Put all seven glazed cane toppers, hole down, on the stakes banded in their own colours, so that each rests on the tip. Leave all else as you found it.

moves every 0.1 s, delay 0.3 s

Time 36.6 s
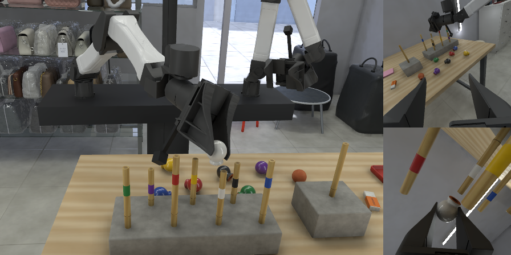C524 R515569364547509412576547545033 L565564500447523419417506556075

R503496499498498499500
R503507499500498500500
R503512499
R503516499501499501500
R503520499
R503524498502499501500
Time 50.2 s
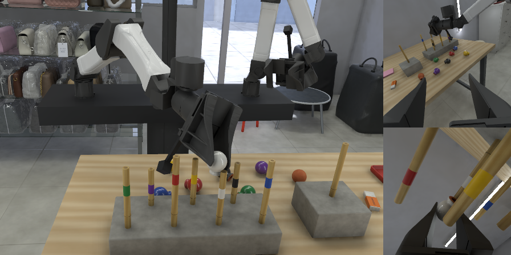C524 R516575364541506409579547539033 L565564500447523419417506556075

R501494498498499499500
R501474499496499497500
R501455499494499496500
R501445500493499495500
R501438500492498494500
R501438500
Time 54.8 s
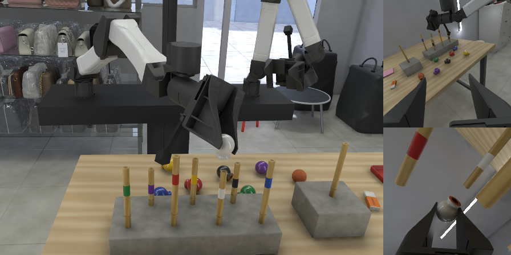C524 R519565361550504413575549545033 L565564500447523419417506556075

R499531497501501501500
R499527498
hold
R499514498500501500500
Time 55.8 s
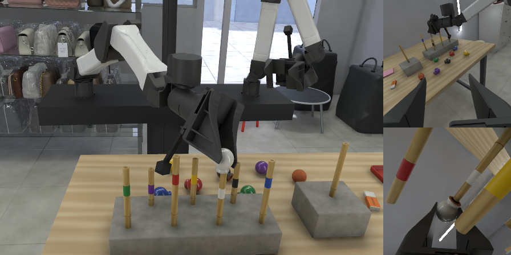C524 R519572361549506413574549546033 L565564500447523419417506556075

R501511496496500498500
R501508496495500497500
R501523497
R500539499501500501500
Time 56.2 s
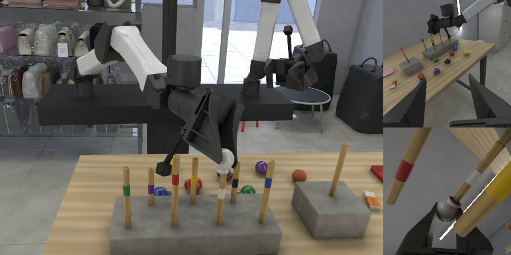C524 R520574360549506413574549546033 L565564500447523419417506556075

R500541499
R499541500503500502500
R499534500
hold
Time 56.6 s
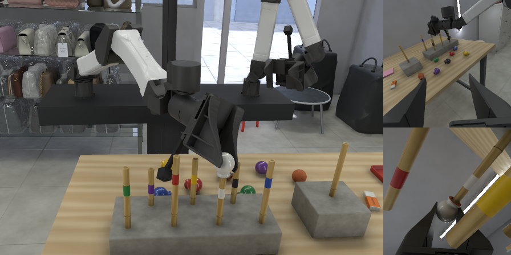C524 R520573360550502413575549544033 L565564500447523419417506556075

R499524500
hold
R499520499501500501507 L500499500500501499483
R499514499 L499497501499505495500
R499508500500500500520 L498494502498509490500
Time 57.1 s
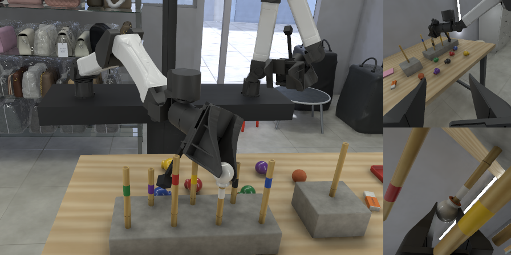C524 R520578360550503413575549545033 L565564500447523419417506556075

R499507500 L497497502496515484500
R499506501500500500500 L495501503494519480500
R498491506499501499500 L492505504493523478500
R495473513498501498500 L491509505492525477500
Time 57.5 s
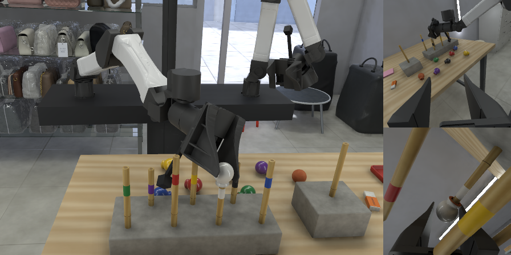C524 R520577360550502413575549544053 L565564500446523419418507557058

R483473526505501500500 L492512505492527478500
R467477537514501503500 L494514505492527478500
R448469537518503501500 L495515504491528478500
R434456532518506498505 L497516504490528478500
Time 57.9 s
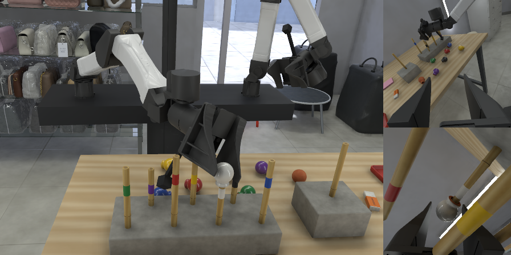C524 R520573360550498413576549543053 L565564500439529427430523568058

R423449526518509496500 L498517504489528478500
R416454524519511496500 L500519503489529479500
R415469529521511496500 L501520503488529479500
R419486539524510497500 L502521502488529479500
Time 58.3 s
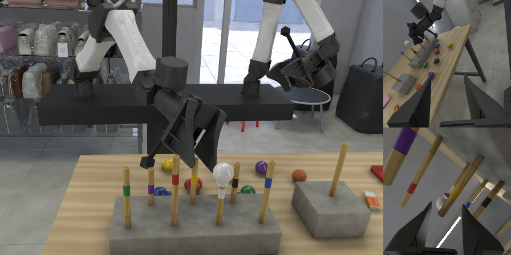C524 R511570370549512414574546549058 L563566500429536439452538579058

R425497549525509497500 L504521502487530480500
R427502557525509497500 L505521501487530480500
R430502562525510496500 L507522500486530481500
R431501565523510495500 L508522499486530481500
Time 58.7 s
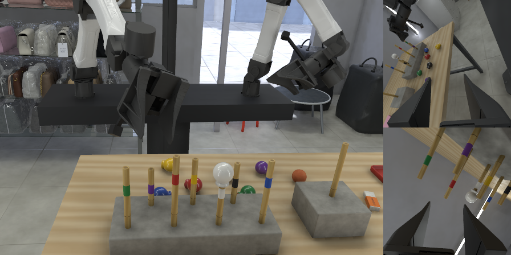C524 R488554373540519410581538544058 L563570500423544453477550584058

R434501567522511495500 L509522498486530482500
R436501570521511494500 L510522496486531483500
R439505574521511494500 L511522495486531483500
R442513579522511494500 L512523494485531484500
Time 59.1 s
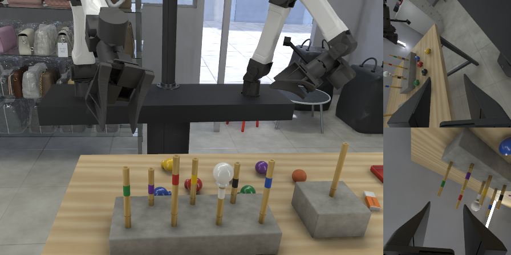C524 R469553385533534412586529543058 L563574500421552467505560580058

R444520583522512493500 L512522493485531484500
R446525585522512493500 L512522492485531485500
R451527585521512493500 L513522490485532485500
R456528584520512493500 L513522488486532486500
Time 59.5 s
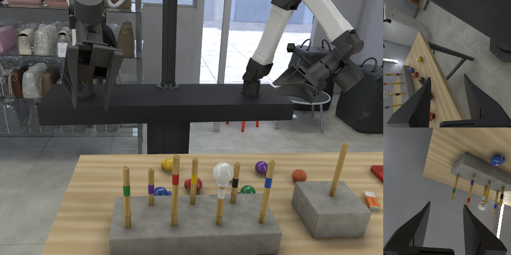C524 R451550400525544414591520537058 L565578498422560480532565569058

R463526579518512493500 L513522486486532486500
R469524572516511493500 L513521485486532487500
R474521562513509494500 L513521483486532487500
R479517551510507495500 L514520481486533488500
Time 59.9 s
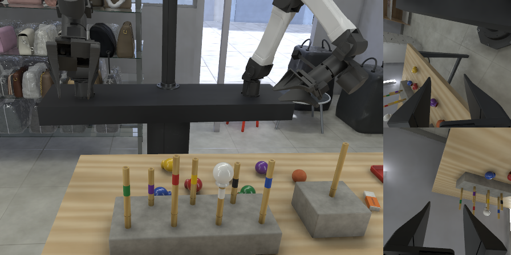C524 R436555420518555419595511528058 L567582496426567492555567550058

R486513536507505496500 L514520479486533488500
L513519477486533489500
R497507512504501499500 L512519475486533489500
R499505504 L511518475487532490500
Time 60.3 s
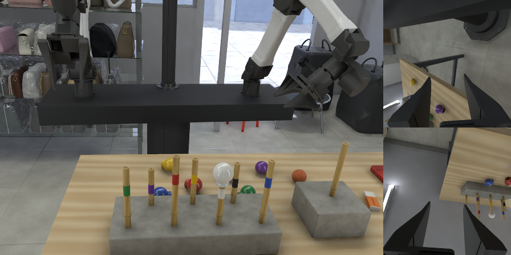C524 R427559436513562423598505520058 L569586492433574503572564527058

L509515480490526492500
R500497498 L508512486493518494500
hold
hold
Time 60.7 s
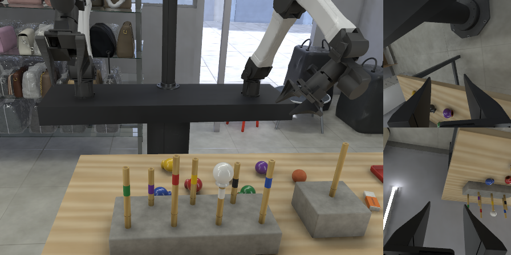C524 R425562441511565425598504518058 L571589487441580511581559499058

L505508489496512496500
L505511481493518494500
L504513473491525493500
L503514467489530492500
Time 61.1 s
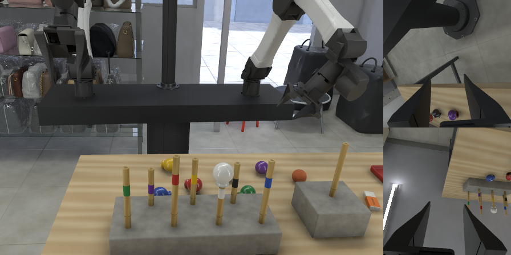C524 R424563441511566426598504518058 L572591484447583514582555486058

L502515465488532491500
L502514464488533491500
L502514464488533491500
L501513463489534491500
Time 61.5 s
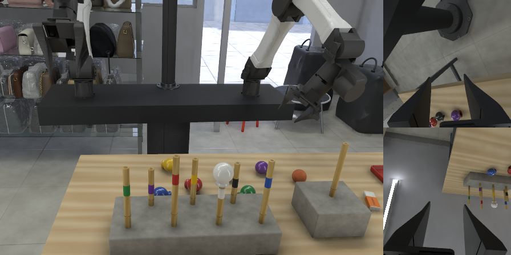C524 R425562441511565425598504518058 L573592480452586517581551472058

L499513462489534491500
L497512461489534492500
L494512461490534492500
L492511460490534492500
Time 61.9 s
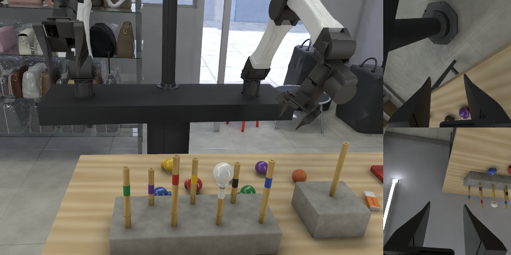C524 R425562440511565425598504518058 L572594471463591519574541446058

L491510460490534492500
L489509459490534491500
L487508459491534491500
L484507459491535491500
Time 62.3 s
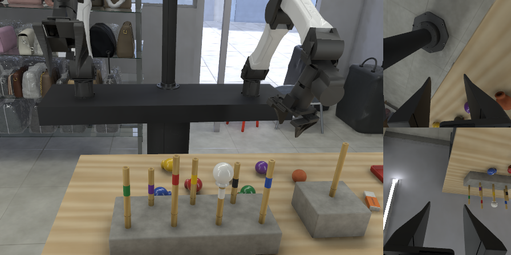C524 R425562440511565425598504518058 L570596462475595520558531425058

L481506458491535491500
L479506459491535491500
L476505459492535491500
L473504459492534491500
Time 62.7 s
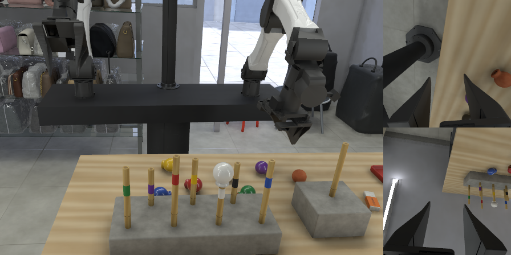C524 R425562440511565425598504518058 L567597453487598517538521410058

L471504459492534491500
L468504460492534490500
L466503462493534490500
L463503464493534490500
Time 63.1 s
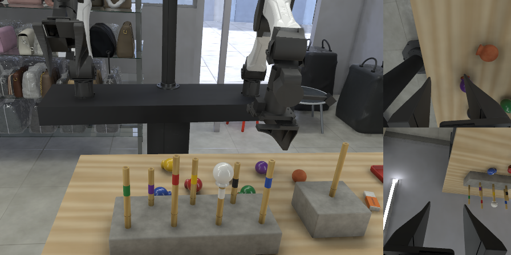C524 R425562440511565425598504518058 L561597443497599512512512401058

L461502465493534489500
L458501467493534489500
L457501469493532489500
L455501471493531490500
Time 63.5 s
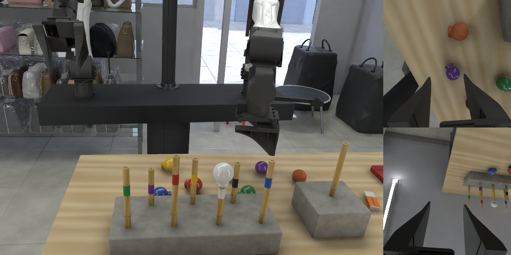C524 R425562440511565425598504518058 L552597433507600505485506401058

L456502473492528491500
L459505476492525492500
L465514481494520493500
L471525487496516494500
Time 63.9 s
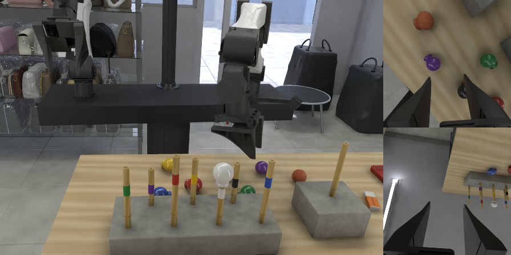C524 R425562440511565425598504518058 L541596426514599496460502408058

L481532494499512494500
L489535500502508495500
L496532504
hold
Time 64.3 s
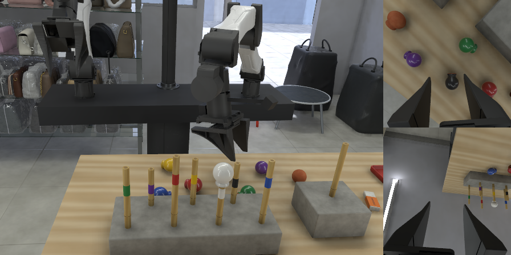C524 R425562440511565425598504518058 L531596421518598488443500418058

hold
hold
L493522504503503499500
L487531508504503500500
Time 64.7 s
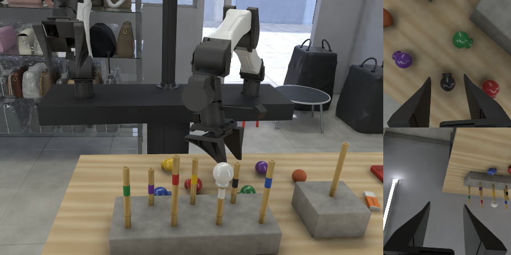C524 R424562440511565425598504518058 L528602421519597487439501421058

L484540509505504500500
L483548511
L486549512506503499500
L491545513506502499500
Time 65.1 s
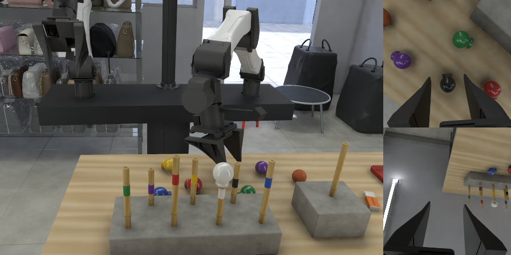C524 R424562440511565425598504518058 L528603421519597486439501421058

L496535511
hold
L498519506503501500500
L498519506503501500460
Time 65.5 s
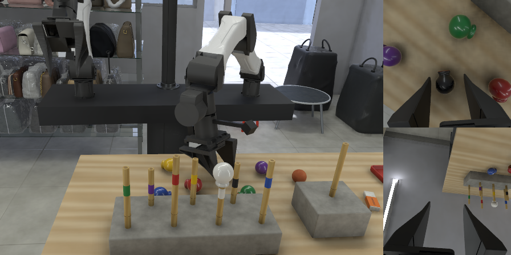C524 R424562440511565425598504518058 L524611423520598489437504423058

L498519506503501501460
L499519507504501500460
L501518510505500499466
hold
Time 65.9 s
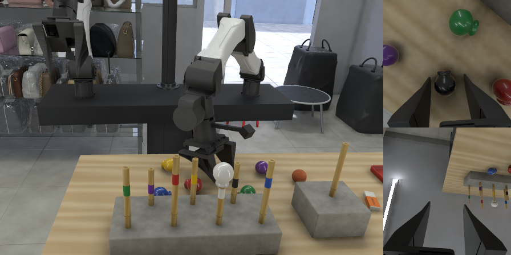C524 R424562440511565425598504518058 L524613423520597489437505423056

hold
L501494507503499501500
L499472503501497503500
L497455500499492508500
L495441497497487514500
L491434486491482519500
L490436477487480523500
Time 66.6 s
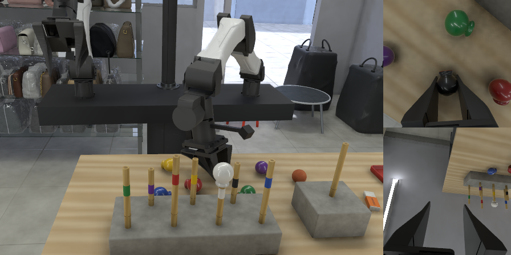C524 R424562440511565425598504518058 L524613422519597488436503423033

L493442475487477525500
L496451475487475526500
L497458477489474526500
L496462478490474527500
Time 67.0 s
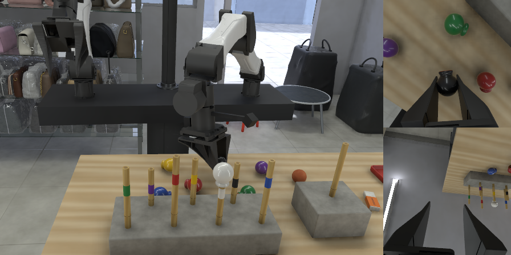C524 R424562440511565425598504518058 L522603421511599487444495417033

L494460476489474527500
L494458473488474528500
L495459473488473528500
L496462474489472528500
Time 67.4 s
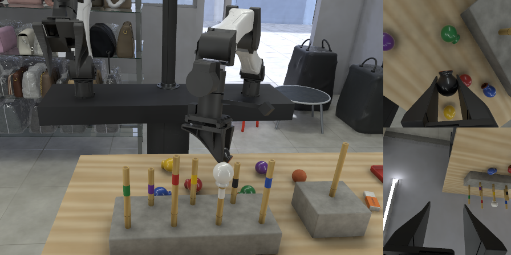C524 R424562440511565425598504518058 L522596416497598480463481409033

L496461473488472529500
L495460472488472529500
L495460473488473528500
L495460473488473528500
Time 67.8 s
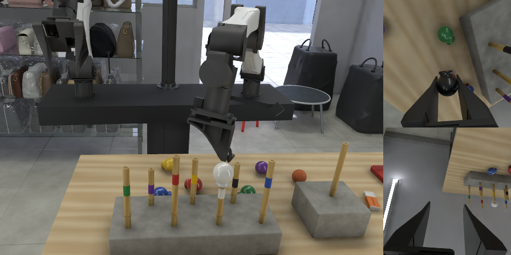C524 R424562440511565425598504518058 L522593412484595473487471405033

L496460472488473528500
L496460472488473528500
L497459472488473528500
L498457472488473528500
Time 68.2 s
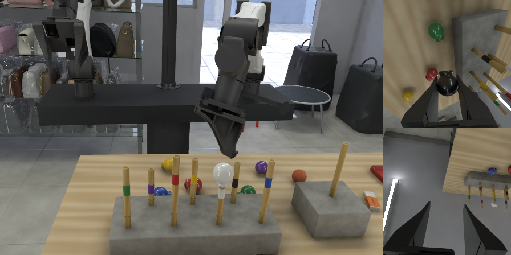C524 R424562440511565425598504518058 L522587406473588461515464408033

L500456472487473528500
L503456471487472527500
L505455472487472527500
L505455472487472527500
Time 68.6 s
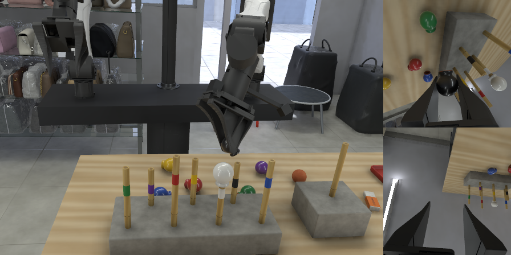C524 R424562440511565425598504518058 L522583401467579449541463417033

L505455472487472527500
L505455473487472527500
L506455474487472527500
L507456475487472527500
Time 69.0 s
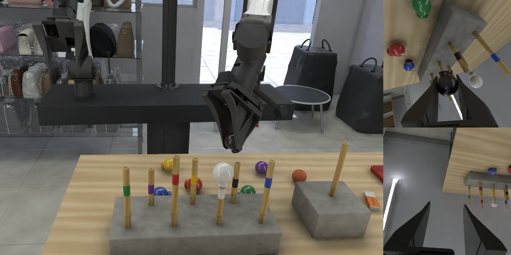C524 R424562440511565425598504518058 L523578396465569436565468431033

L507457476487474526500
L507459478488476524500
L505468479489478521500
L503477480491481518500
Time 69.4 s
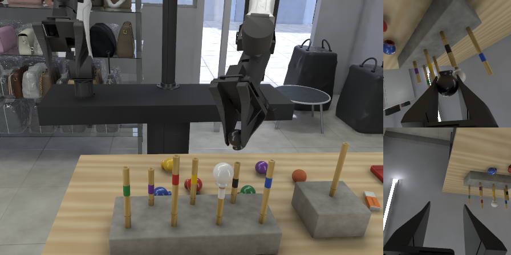C524 R424562440511565425598504518058 L524573391468558425583478448033

L500483479492485515500
L498489478492489512500
L497498479
L497507480495495506500
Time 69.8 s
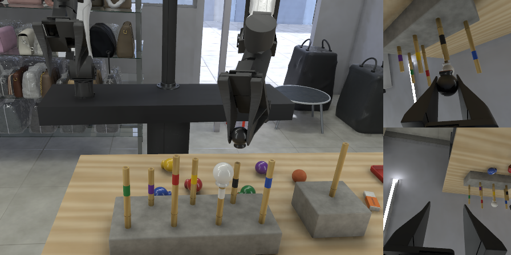C524 R424562440511565425598504518058 L524570386474549417593490465033

L498511483
hold
hold
hold
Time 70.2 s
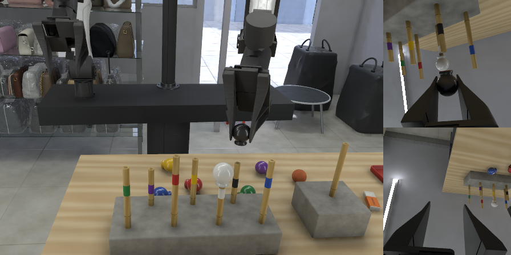C524 R424562440511565425598504518058 L524567383476542413596497472033

hold
L498502491497500501500
L496508491497501501500
L496510491
